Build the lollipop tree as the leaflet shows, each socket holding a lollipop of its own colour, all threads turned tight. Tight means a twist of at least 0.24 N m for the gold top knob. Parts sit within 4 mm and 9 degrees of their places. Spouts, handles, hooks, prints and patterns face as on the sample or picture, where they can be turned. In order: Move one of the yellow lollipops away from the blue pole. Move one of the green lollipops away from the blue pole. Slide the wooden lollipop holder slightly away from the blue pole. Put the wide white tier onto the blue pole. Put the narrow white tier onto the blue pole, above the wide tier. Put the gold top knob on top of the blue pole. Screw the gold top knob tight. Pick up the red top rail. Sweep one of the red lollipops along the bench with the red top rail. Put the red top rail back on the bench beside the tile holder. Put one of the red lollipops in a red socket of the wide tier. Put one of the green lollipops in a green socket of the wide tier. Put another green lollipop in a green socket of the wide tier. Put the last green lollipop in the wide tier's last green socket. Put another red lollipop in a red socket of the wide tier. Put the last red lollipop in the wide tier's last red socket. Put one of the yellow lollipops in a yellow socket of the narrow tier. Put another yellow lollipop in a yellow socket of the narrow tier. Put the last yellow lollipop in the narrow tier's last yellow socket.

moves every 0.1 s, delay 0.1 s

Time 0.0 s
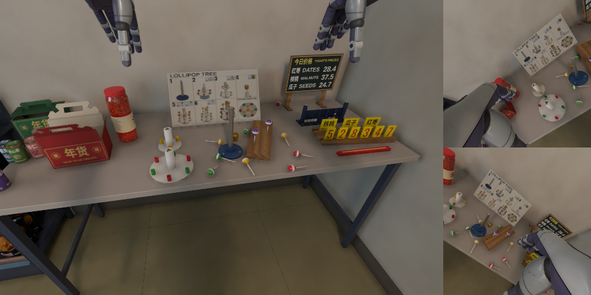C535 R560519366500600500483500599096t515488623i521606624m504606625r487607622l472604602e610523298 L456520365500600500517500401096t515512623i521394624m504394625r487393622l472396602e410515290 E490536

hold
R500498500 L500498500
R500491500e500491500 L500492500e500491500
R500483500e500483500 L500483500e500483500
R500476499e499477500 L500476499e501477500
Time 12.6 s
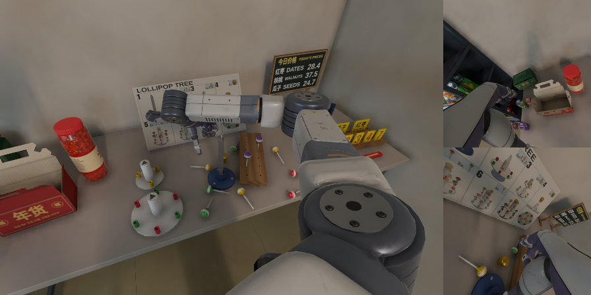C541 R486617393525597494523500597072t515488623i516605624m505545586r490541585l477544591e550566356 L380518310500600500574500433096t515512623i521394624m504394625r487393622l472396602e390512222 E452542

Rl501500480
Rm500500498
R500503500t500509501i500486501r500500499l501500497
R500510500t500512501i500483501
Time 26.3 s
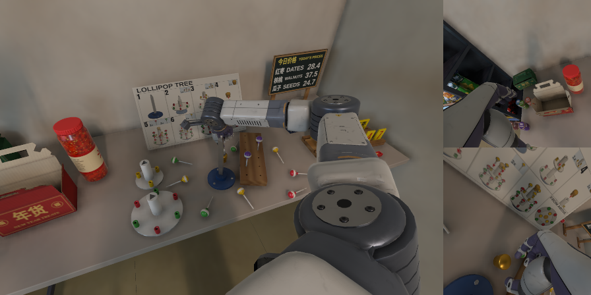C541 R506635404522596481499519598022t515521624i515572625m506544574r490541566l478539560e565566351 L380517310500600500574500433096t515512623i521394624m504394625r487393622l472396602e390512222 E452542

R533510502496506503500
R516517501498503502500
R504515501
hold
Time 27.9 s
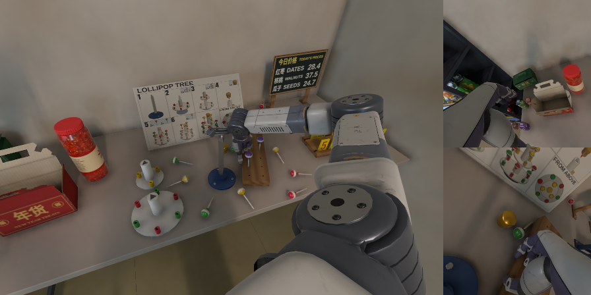C541 R522648404517596476501524597022t518521624i516573625m506544574r490541566l478539560e576563347 L380518310500600500574500433096t515512623i521394624m504394625r487393622l472396602e390512222 E452542

R510500498
R507500499500499499500t495499500
R505501500t495499500
Rt494498500i498500500
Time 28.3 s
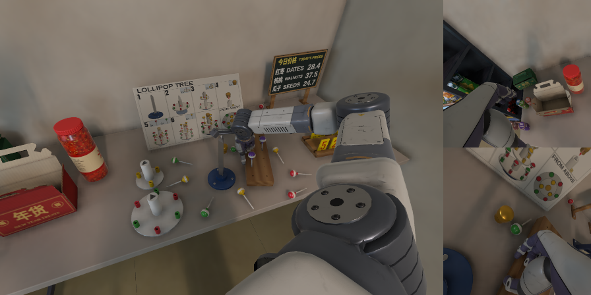C541 R524648403517596477499524597021t517522624i515573626m506544574r490541566l478539560e578562346 L380518310500600500574500433096t515512623i521394624m504394625r487393622l472396602e390512222 E452542

Ri499500499
hold
Rt495499500
R502500500500500500500t494499500
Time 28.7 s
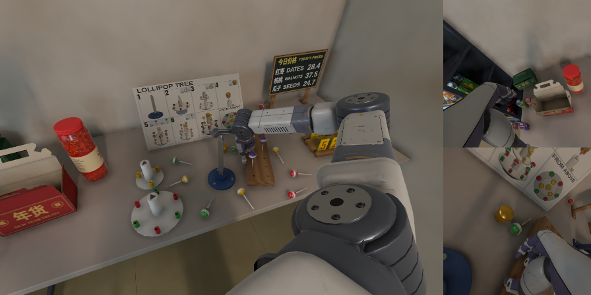C541 R524648403517596476500524597022t516521624i515572625m506544574r490541566l478539560e578562346 L380518310500600500574500433096t515512623i521394624m504394625r487393622l472396602e390512222 E452542

hold
R502497500
R500490500
R498480502
R496471504t496499499
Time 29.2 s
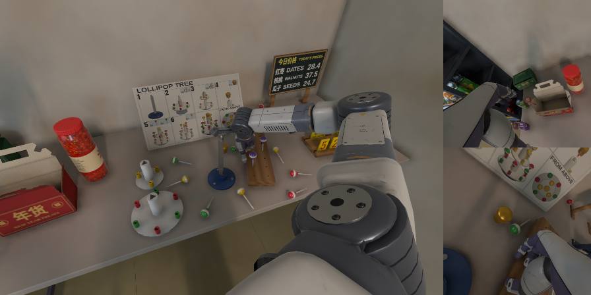C541 R524646403517596476500524597022t513521625i515573625m506544574r490541566l478539560e578561345 L380518310500600500574500433096t515512623i521394624m504394625r487393622l472396602e390512222 E452542

R495467505t499499499
R495468505t503500500
R497475505t504501500
R498486503
